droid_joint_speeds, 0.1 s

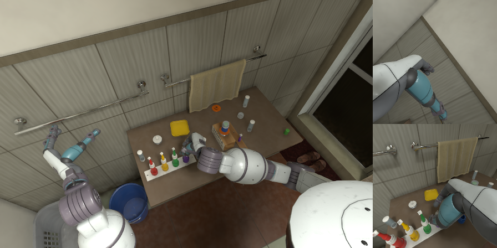R joints 49 21 -53 122 -4 -98 109, 638 40 195, 36 43 -83, 74 -67 -3, 15, tips 21 33 153, 23 83 155, 9 54 87. L joints 35 20 23 132 24 -68 88, 680 407 525, 85 -52 -10, -52 -86 3, 119, tips 21 13 152, 30 -130 154, 6 -130 154. Torso joints 505. Base. Camera 176 224 1106, 53 -23 -82, -42 -91 -2

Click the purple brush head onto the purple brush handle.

[-0.21, 0.45, 0.22, 0.30, 0.12, 0.18, 0.07, 0.87, 0.000, 0.000, 0.000, 0.000, 0.000, 0.000, -0.005, -0.008, 0.030, -0.01, 0.00, 0.00, -0.01, 0.00, 0.01, 0.00, 0.00, 0.000, 0.000, 0.000, 0.000, 0.000, 0.000, 0.000, 0.000, 0.000, 0.002, 0.000, 0.000, 0.00]
